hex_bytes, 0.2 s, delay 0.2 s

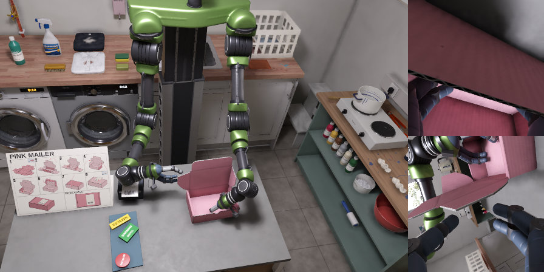R -15 1190 927, 92 34 18, -37 92 11, 45, tips 0 -32 145, 12 30 147, -12 30 147. L 197 1331 859, -20 92 34, -82 4 -57, 60, tips 0 39 146, 12 -38 146, -12 -38 147. Base. Camera 1354, 7 70 71, 100 -9 0

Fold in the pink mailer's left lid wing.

809802801800800800A43800800800800800800800800800805802801800800800851800800800800800800800800800800800800
